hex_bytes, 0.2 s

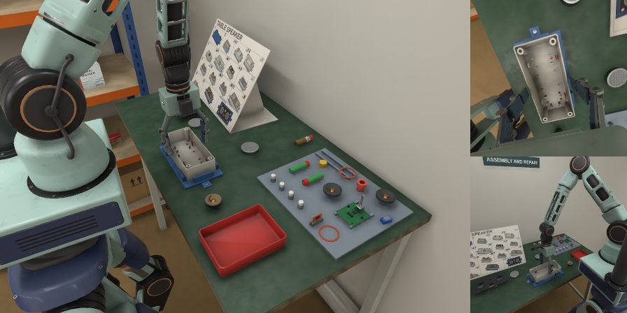R -162 565 790, 0 100 1, 88 0 48, 102. Base. Camera 635, -2 62 79, 100 3 0

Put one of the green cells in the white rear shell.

800801760800800800435800800800
